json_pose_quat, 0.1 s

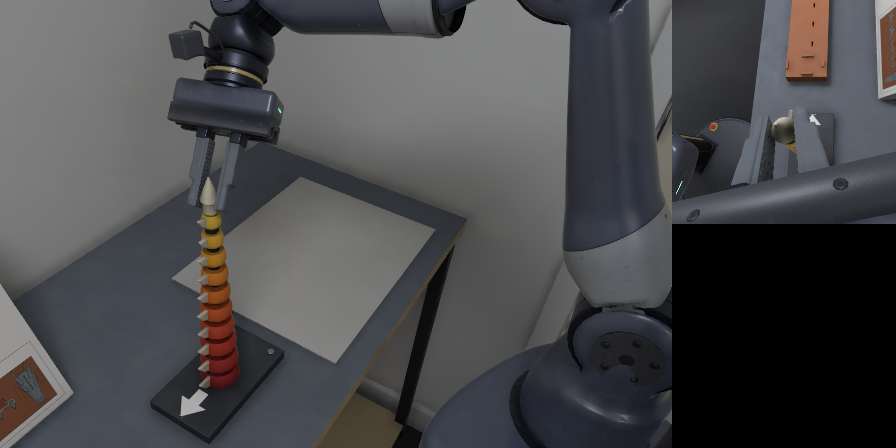R 400 312 309, -45 48 -76, 74 67 -2, 19. Base. Camera -69 516 661, 62 -51 -60, -58 -81 8
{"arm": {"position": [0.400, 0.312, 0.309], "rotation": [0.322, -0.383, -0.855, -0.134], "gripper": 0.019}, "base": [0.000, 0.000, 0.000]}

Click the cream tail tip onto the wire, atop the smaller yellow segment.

{"arm": {"position": [0.400, 0.312, 0.310], "gripper": 0.039}}
